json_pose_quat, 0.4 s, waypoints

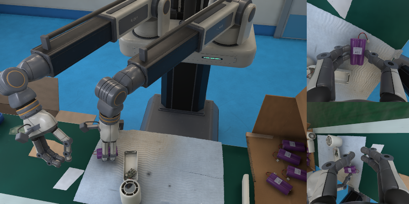R 757 -273 867, 29 50 -82, 15 -87 -47, 13, tips 0 -16 145, 12 15 147, -12 15 147. L 652 -188 787, 6 -15 -99, -93 -37 0, 31, tips 0 23 145, 12 -24 146, -12 -25 146. Camera 1151 61 1503, -72 -14 -68, -18 98 -1
{"right": {"position": [0.757, -0.273, 0.867], "rotation": [0.254, -0.953, -0.036, -0.160], "gripper": 0.013, "thumb": [0.000, -0.016, 0.145], "index": [0.012, 0.015, 0.147], "middle": [-0.012, 0.015, 0.147]}, "left": {"position": [0.652, -0.188, 0.787], "rotation": [0.047, 0.825, -0.559, 0.066], "gripper": 0.031, "thumb": [0.000, 0.023, 0.145], "index": [0.012, -0.024, 0.146], "middle": [-0.012, -0.025, 0.146]}}

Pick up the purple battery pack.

{"right": {"thumb": [0.000, -0.015, 0.146], "index": [0.012, 0.014, 0.147]}, "left": {"position": [0.651, -0.188, 0.801], "gripper": 0.017, "thumb": [0.000, 0.011, 0.141], "index": [0.012, -0.015, 0.143], "middle": [-0.012, -0.016, 0.144]}}
